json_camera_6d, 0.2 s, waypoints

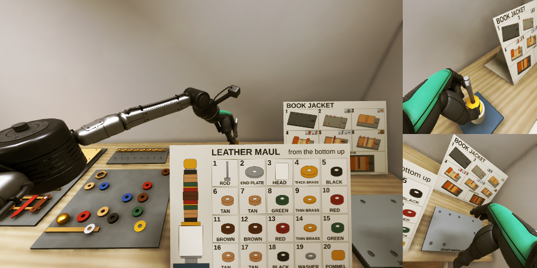R 448 89 269, 1 87 49, 33 -46 82, 96, tips 15 -12 123, 21 106 124, 4 106 125, -13 107 122, -28 104 102. L 119 14 565, 44 85 29, -35 46 -82, 25, tips 15 -19 125, 15 -75 125, 7 -44 74, -10 -40 66, -21 -39 59. Base. Camera 465, -1 -87 -49
{"right": {"position": [0.448, 0.089, 0.269], "rotation": [-0.945, -0.152, 0.288, 0.326, -0.463, 0.824], "gripper": 0.096, "thumb": [0.015, -0.012, 0.123], "index": [0.021, 0.106, 0.124], "middle": [0.004, 0.106, 0.125], "ring": [-0.013, 0.107, 0.122], "little": [-0.028, 0.104, 0.102]}, "left": {"position": [0.119, 0.014, 0.565], "rotation": [0.827, -0.255, -0.501, -0.352, 0.460, -0.815], "gripper": 0.025, "thumb": [0.015, -0.019, 0.125], "index": [0.015, -0.075, 0.125], "middle": [0.007, -0.044, 0.074], "ring": [-0.010, -0.040, 0.066], "little": [-0.021, -0.039, 0.059]}, "base": [0.000, 0.000, 0.000]}

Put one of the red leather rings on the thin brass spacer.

{"right": {"position": [0.448, 0.089, 0.269], "rotation": [-0.945, -0.152, 0.288, 0.326, -0.463, 0.824], "gripper": 0.096, "thumb": [0.015, -0.012, 0.123], "index": [0.021, 0.106, 0.124], "middle": [0.004, 0.106, 0.125], "ring": [-0.013, 0.107, 0.122], "little": [-0.028, 0.104, 0.102]}, "left": {"position": [0.101, 0.004, 0.567], "rotation": [0.827, -0.255, -0.501, -0.352, 0.460, -0.816], "gripper": 0.025, "thumb": [0.015, -0.019, 0.125], "index": [0.015, -0.074, 0.125], "middle": [0.006, -0.044, 0.074], "ring": [-0.010, -0.040, 0.066], "little": [-0.021, -0.039, 0.059]}, "base": [0.000, 0.000, 0.000]}
